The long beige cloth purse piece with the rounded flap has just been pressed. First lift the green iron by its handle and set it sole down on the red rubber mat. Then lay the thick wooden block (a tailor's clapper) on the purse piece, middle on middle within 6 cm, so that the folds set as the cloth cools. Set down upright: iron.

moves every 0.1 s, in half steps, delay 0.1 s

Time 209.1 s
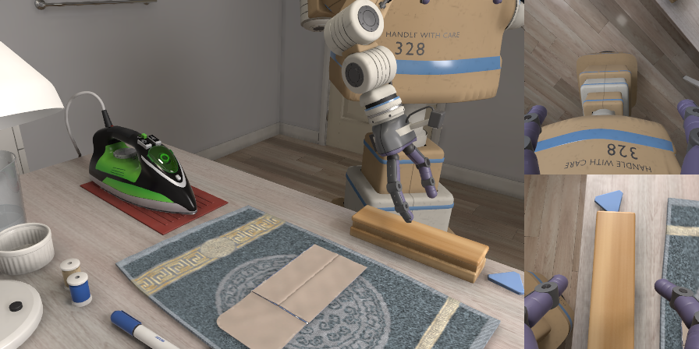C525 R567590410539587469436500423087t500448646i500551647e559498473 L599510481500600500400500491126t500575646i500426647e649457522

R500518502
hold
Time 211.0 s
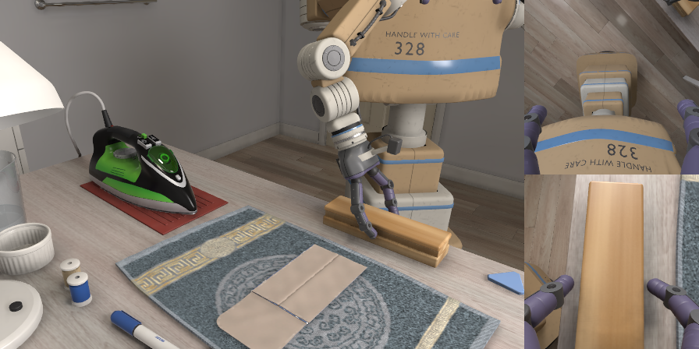C525 R554603420539587468436500423072t500454646i500543647e556505469 L599510481500600500400500491126t500575646i500426647e649457522

Rt500509499i500484498
R500498502t500501500i500501500
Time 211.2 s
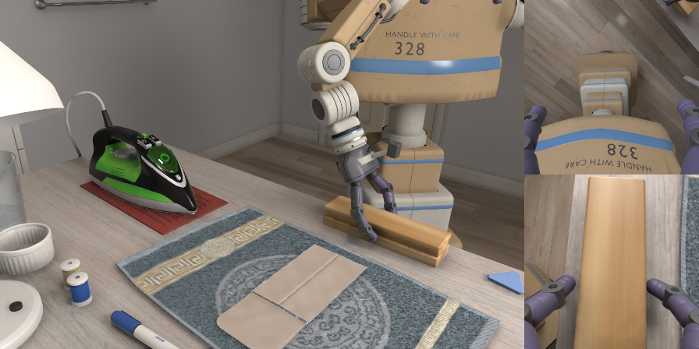C525 R555604420538587468436500423064t500458646i500538646e556505469 L599510482500600500400500491126t500575646i500426647e649457522

Rt500504500i500497500
Rt500505501i500501501
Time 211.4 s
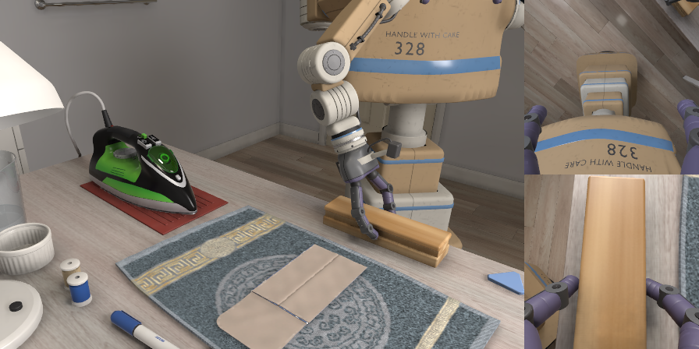C525 R554604420538587468436500423063t500459646i500538646e556506469 L599510482500600500400500491126t500575646i500426647e649457522

Rt500505500i500500501
Rt500505500i500501500
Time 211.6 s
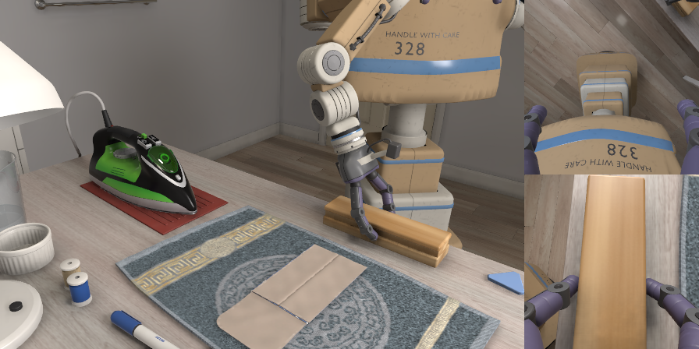C525 R554604420538587468436500423058t500463646i500538647e556506469 L599510481500600500400500491126t500575646i500426647e649457522

Rt500501500i500499500
R502496502t500512498i500481496
Rt500524493i500464489
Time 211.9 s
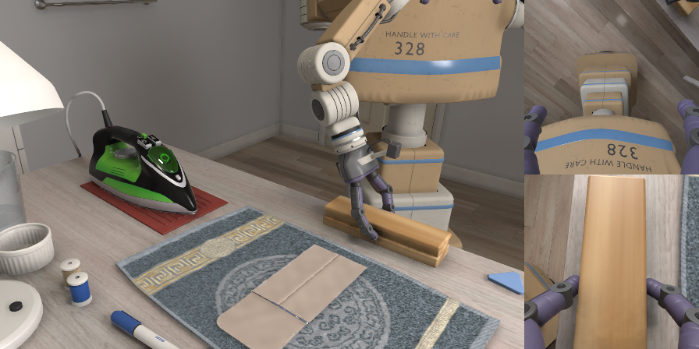C525 R554604420538587468436500423056t500464646i500537647e556505469 L599510482500600500400500491126t500575646i500426647e649457522

Rt500532489i500455482
R500498504t500529489i500461484
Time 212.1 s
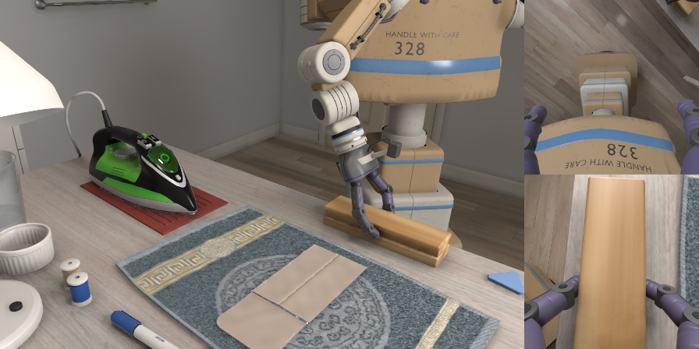C525 R554604420538587468436500423048t500467646i500532645e556505469 L599510482500600500400500491126t500575646i500426647e649457522

R500488504t500533488i500457482
R500474502
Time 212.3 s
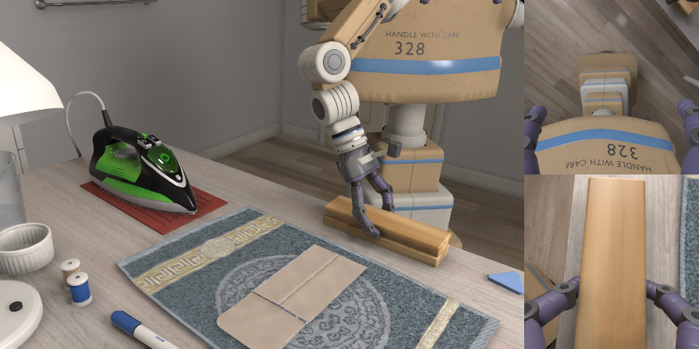C525 R554604420538587468436500423047t500468645i500532645e556505470 L599510481500600500400500491126t500575646i500426647e649457522

R502456502i500456481
R502446502e497462508
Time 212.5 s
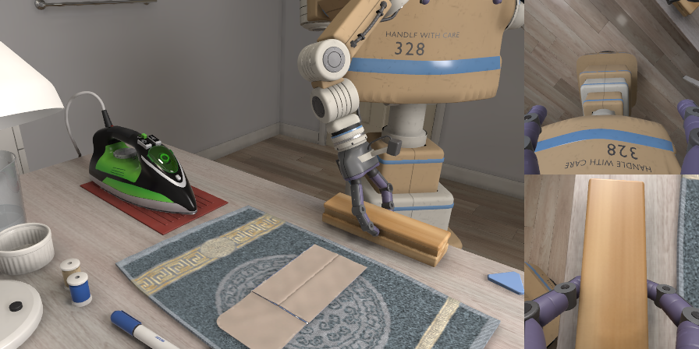C525 R554601420538587468436500423046t500469645i500532646e557502470 L598510481500600500400500491126t500575646i500426647e649457522

R502448504500498500500
R502460502
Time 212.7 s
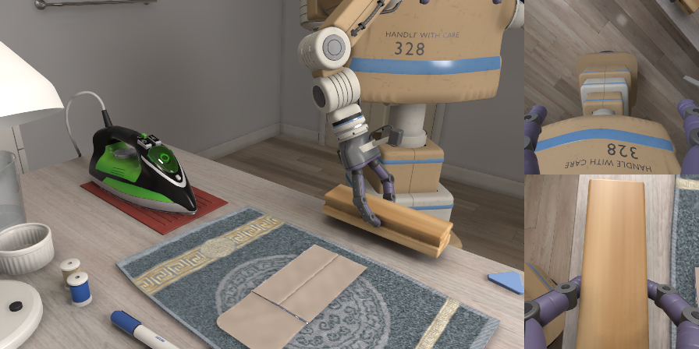C525 R554596420538587468436500423046t500469645i500532646e556498471 L599510482500600500400500491126t500575646i500426647e649457522

R500476502
R500488502
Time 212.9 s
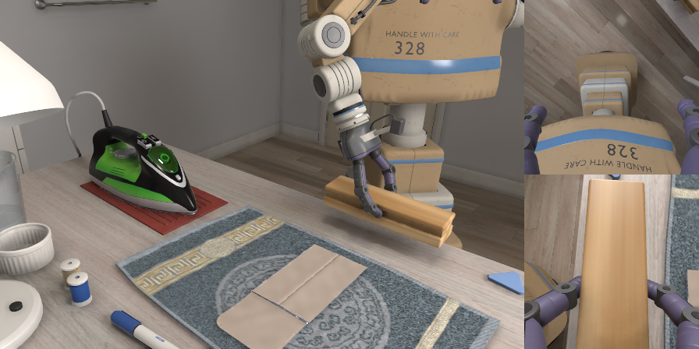C525 R555592420539587468437500423046t500469645i500532646e556497472 L599510482500600500400500491126t500575646i500426647e649457522

hold
hold
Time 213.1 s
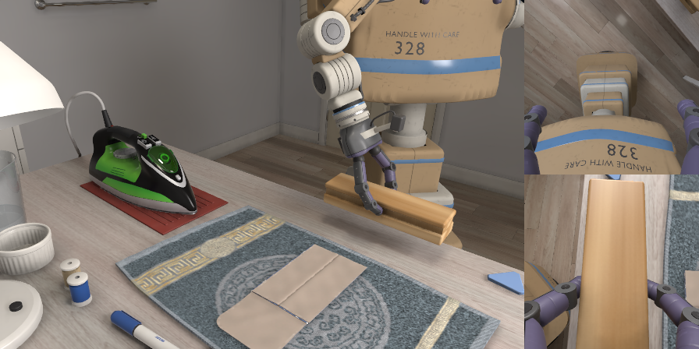C525 R554592420539587468437500423046t500469645i500532646e556497472 L599510481500600500400500491126t500575646i500426647e649457522

R489494489500516500500
R475494477500534500500
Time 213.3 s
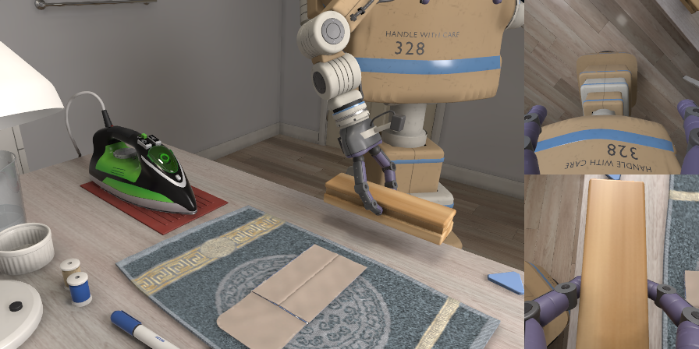C525 R553592419537587467433500425046t500469645i500532646e556496472 L599510481500600500400500491126t500575646i500426647e649457522

R466492468500546500500
R461492463498550500500
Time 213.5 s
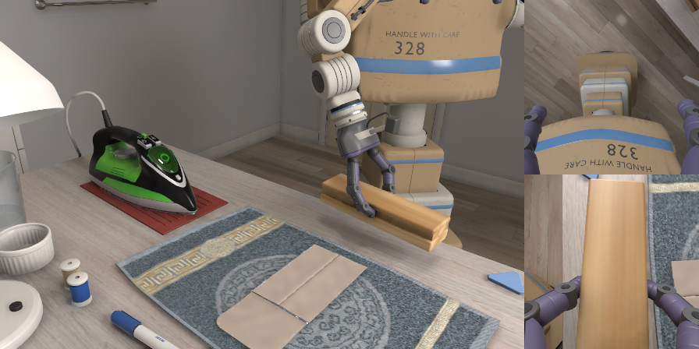C525 R549592415532587461422501437046t500469645i500532646e557496472 L599510481500600500400500491126t500575646i500426647e649457522

R461492461498552500500
R461492461500552500500
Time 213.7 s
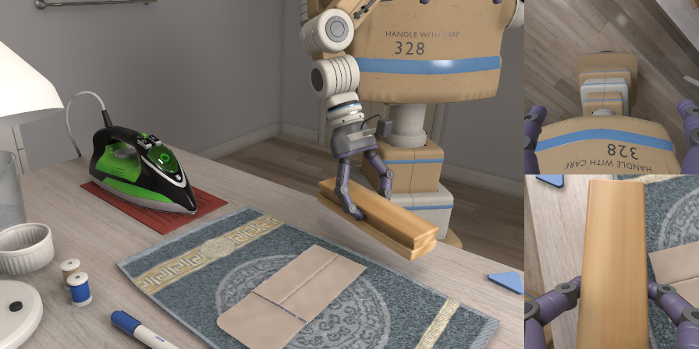C525 R545592411524587456411500454046t500469645i500532646e558496473 L599510481500600500400500491126t500575646i500426647e649457522

R461492461500552500500e502502500
R461492461498552502500e500504498
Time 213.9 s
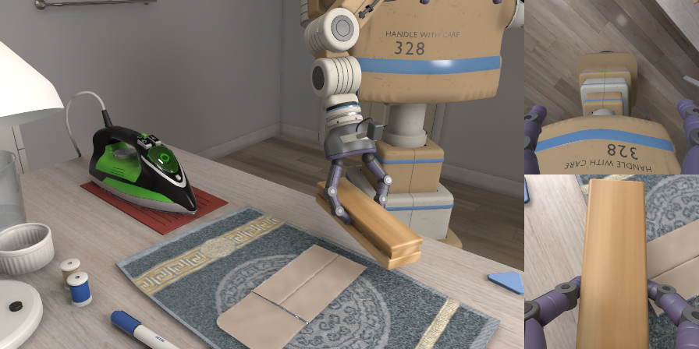C525 R540591406515587453404501472046t500469645i500532646e558496473 L599510481500600500400500491126t500575646i500426647e649457522

R461492461498552502500
R461492461498552500500
